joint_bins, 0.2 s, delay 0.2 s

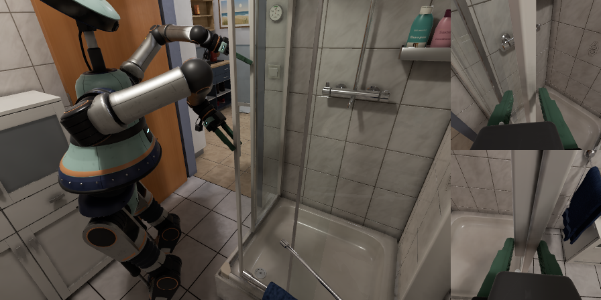R joints 109 -1 -117 101 -105 101 -35, 454 -78 1003, 53 -54 -66, -71 -70 0, 33. L joints 138 43 -117 109 -112 61 -104, 574 186 1253, 87 1 -50, 2 -100 2, 36. Torso joints 376. Camera 303 -842 1408, 13 87 -48, 98 -18 -6

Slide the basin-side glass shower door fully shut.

127 118 133 126 133 133 135 0 123 145 132 123 151 104 80 114 128
